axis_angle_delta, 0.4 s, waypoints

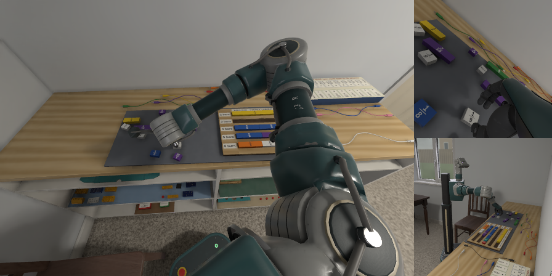R 496 -135 54, 4 -2 -100, 88 -48 4, 33, tips 15 23 124, 24 71 125, 6 71 125, -10 40 66, -22 39 59. Base. Head -32 52. Camera 117 -43 545, 52 -32 -79, -53 -85 0

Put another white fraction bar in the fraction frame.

position: -0.1 0.0 -2.3; rotation: 0.10 0.10 0.99 0.5; thumb: 0.0 0.0 0.0; index: 0.0 0.0 0.0; middle: 0.0 0.0 0.0; ring: 0.0 0.0 0.0; little: 0.0 0.0 0.0
base: 0.0 0.0 0.0
